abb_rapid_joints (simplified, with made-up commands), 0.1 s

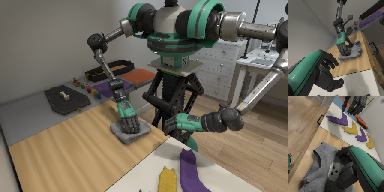R joints 72 31 -108 100 64 -27 0, 376 49 785, 2 4 -100, 22 98 4, 89, tips 14 -6 124, 21 97 125, 4 98 125, -12 97 122, -28 97 106. L joints 36 91 -72 104 -13 45 63, 351 292 873, 15 -41 -90, -31 85 -43, 40, tips 15 -19 124, 21 -74 125, 4 -74 125, -13 -75 122, -28 -77 109. Torso joints 304. Base. Camera 767 576 1330, -59 -64 -50, -72 69 -5
T_ROB_R: MoveAbsJ [72.0,30.7,-107.5,99.6,63.8,-27.0,0.1], v10, fine, tool0;
T_ROB_R: g_MoveTo 88.7;
T_ROB_R: Set_thumb [14.4,-6.0,123.8];
T_ROB_R: Set_index [21.0,97.2,125.1];
T_ROB_R: Set_middle [4.0,98.3,125.2];
T_ROB_R: Set_ring [-12.4,97.1,121.9];
T_ROB_R: Set_little [-27.7,97.3,106.0];
T_ROB_L: MoveAbsJ [36.2,90.6,-71.6,104.2,-13.1,44.6,62.7], v10, fine, tool0;
T_ROB_L: g_MoveTo 39.8;
T_ROB_L: Set_thumb [15.3,-19.1,124.5];
T_ROB_L: Set_index [21.0,-73.8,125.1];
T_ROB_L: Set_middle [3.9,-74.1,125.2];
T_ROB_L: Set_ring [-12.6,-74.9,121.7];
T_ROB_L: Set_little [-27.5,-76.8,109.1];
Set_torso [304.2];
Set_base [0.0,0.0,0.0];

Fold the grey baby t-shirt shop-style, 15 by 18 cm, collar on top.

T_ROB_R: MoveAbsJ [73.1,31.6,-109.6,102.0,68.6,-26.3,-6.5], v150, fine, tool0;
T_ROB_R: g_MoveTo 89.0;
T_ROB_R: Set_thumb [15.1,-6.4,123.8];
T_ROB_R: Set_index [21.1,96.6,125.0];
T_ROB_R: Set_middle [4.0,98.0,124.6];
T_ROB_R: Set_ring [-12.4,97.5,121.9];
T_ROB_R: Set_little [-28.0,98.6,105.4];
T_ROB_L: g_MoveTo 40.0;
T_ROB_L: Set_thumb [15.4,-18.9,124.5];
T_ROB_L: Set_index [21.0,-73.9,125.1];
T_ROB_L: Set_middle [3.9,-74.2,125.1];
T_ROB_L: Set_ring [-12.6,-75.0,121.7];
T_ROB_L: Set_little [-27.4,-76.6,109.0];
Set_base [0.0,0.2,0.0];
